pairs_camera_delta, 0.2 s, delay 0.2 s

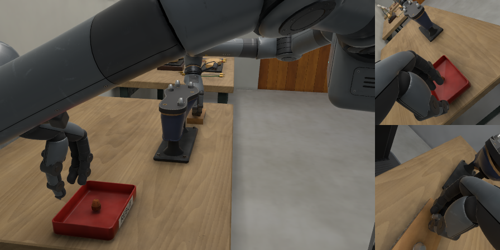R 35 -52 1257, -3 94 33, 2 33 -94, 10, tips 16 34 123, 25 60 125, 6 62 124, -13 40 61. L -194 94 548, -2 94 34, -27 32 -91, 30, tips 17 -24 123, 26 -70 125, 6 -70 125, -13 -40 67. Base. Camera 416, 2 -94 -34

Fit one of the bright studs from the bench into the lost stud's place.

R: position x=+1 y=-22 z=-8 rotation rx=-0.1 ry=-0.4 rz=-0.3 grip=-10 thumb thumb_x=+2 thumb_y=+14 thumb_z=-4 index index_x=-1 index_y=-8 index_z=-2 middle middle_x=+0 middle_y=-5 middle_z=-2 ring ring_x=+0 ring_y=+0 ring_z=-3 | L: position x=+0 y=+0 z=+1 grip=+1 thumb thumb_x=+0 thumb_y=+0 thumb_z=+0 index index_x=+0 index_y=+0 index_z=+0 middle middle_x=+0 middle_y=+0 middle_z=+0 ring ring_x=+0 ring_y=+0 ring_z=+0 | base forward=+0 left=+0 turn_left=+0.0
